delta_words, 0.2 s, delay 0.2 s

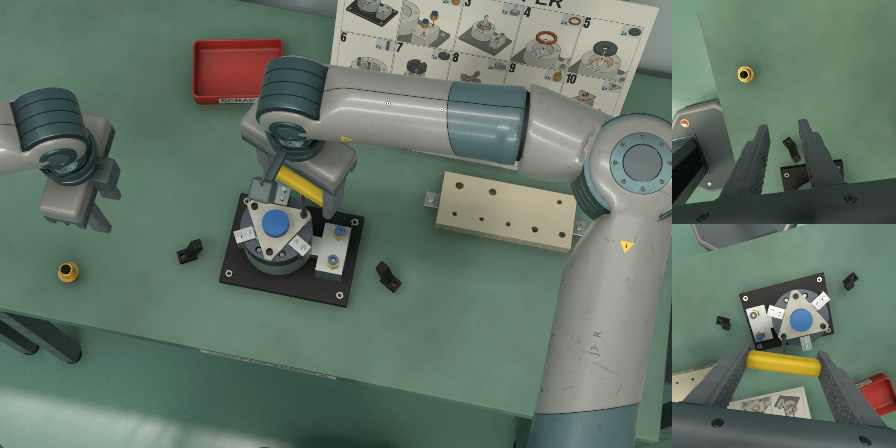R -33 1116 424, 0 100 0, -83 0 55, 79. L -294 1168 415, 0 100 0, 20 0 98, 36. Base. Camera 1328, 1 95 32, 100 -1 0

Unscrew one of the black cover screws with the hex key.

R up 5 ccw 37 close 10 L right 0 B500500500
